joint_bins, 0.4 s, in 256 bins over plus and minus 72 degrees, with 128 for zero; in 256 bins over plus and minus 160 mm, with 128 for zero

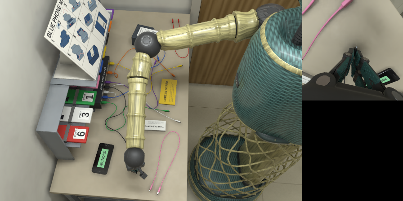R joints 83 -5 69 83 -98 -78 -20, 628 265 37, 5 -16 -99, 94 35 -1, 6. Torso joints 817. Base. Camera 530 728 1396, 2 -52 -85, -100 -4 0

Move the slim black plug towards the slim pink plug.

125 123 129 116 129 127 133 1 128 128 128 128
